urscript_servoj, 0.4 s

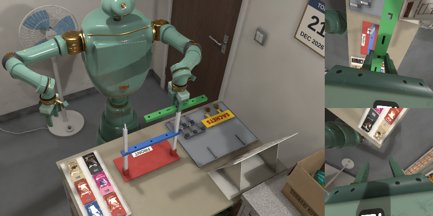R joints 94 76 -83 108 -129 121 -69, 399 -411 352, 1 0 -100, 87 -49 0, 55. L joints 103 16 -81 56 140 -133 10, 568 135 442, 1 1 -100, 99 16 1, 30. Torso joints 453. Base. Camera 1577 -382 1543, -65 29 -70, 34 94 7
servoj([1.6352, 1.3289, -1.4416, 1.8858, -2.2428, 2.1033, -1.2122]) # right
rq_move(128) # right
servoj([1.7953, 0.2715, -1.4069, 0.9834, 2.4473, -2.3281, 0.1779]) # left
rq_move(186) # left
set_torso([0.453])
set_base([0.000, 0.000, 0.0000])

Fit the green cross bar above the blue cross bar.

servoj([1.6348, 1.3322, -1.4409, 1.8876, -2.2413, 2.1018, -1.2129]) # right
servoj([1.7757, 0.2706, -1.4069, 1.0162, 2.4269, -2.3003, 0.1901]) # left
rq_move(255) # left
set_base([0.000, 0.000, 0.0004])
